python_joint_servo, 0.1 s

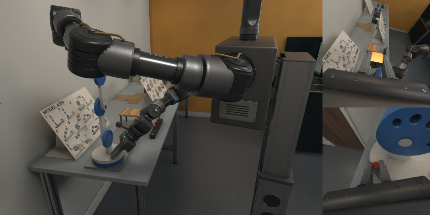R joints 56 -2 -90 70 -19 -44 -97, 589 159 66, 59 44 -68, 60 -80 0, 16. L joints 106 37 -85 76 -49 39 -104, 656 127 533, 18 -85 -50, -98 -20 0, 26. Torso joints 825. Base. Camera -5 895 679, 38 -84 -38, -91 -41 -2
right.servo_j([0.972, -0.039, -1.574, 1.224, -0.326, -0.765, -1.698])
right.gripper.move(0.016)
left.servo_j([1.852, 0.641, -1.480, 1.327, -0.856, 0.674, -1.807])
left.gripper.move(0.026)
torso.move(0.825)
base.move(0.000, 0.000, 0.000)

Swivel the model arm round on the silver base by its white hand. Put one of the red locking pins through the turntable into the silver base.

right.servo_j([0.971, -0.037, -1.566, 1.223, -0.338, -0.760, -1.693])
right.gripper.move(0.031)
left.servo_j([1.852, 0.641, -1.480, 1.323, -0.855, 0.672, -1.806])
left.gripper.move(0.000)
